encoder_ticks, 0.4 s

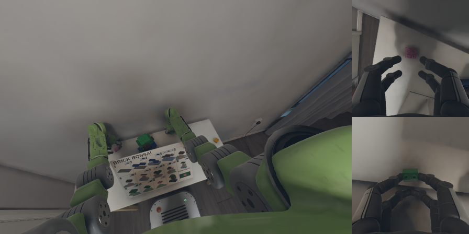R joints -7 31 -1 48 157 82 63, 606 -129 35, 14 3 -99, -18 98 0, 25, tips 18 -20 146, 18 21 146, -18 6 141, -18 -4 141. L joints 11 20 21 41 150 97 -111, 563 294 59, 0 0 -100, 34 -94 0, 38, tips 18 27 147, 18 -27 147, -18 -27 147, -18 27 147. Torso joints 831. Base. Camera 106 -20 909, 57 -17 -81, -29 -96 0
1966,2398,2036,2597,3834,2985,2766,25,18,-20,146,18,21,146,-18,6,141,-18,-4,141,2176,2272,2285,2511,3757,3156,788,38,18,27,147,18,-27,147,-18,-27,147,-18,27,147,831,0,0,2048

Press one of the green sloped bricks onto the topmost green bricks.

1927,2279,2171,2774,3755,3248,2424,10,18,11,130,18,-23,122,-18,-19,125,-18,19,125,2176,2273,2284,2510,3757,3155,788,38,18,27,147,18,-27,147,-18,-27,147,-18,27,147,831,0,0,2048
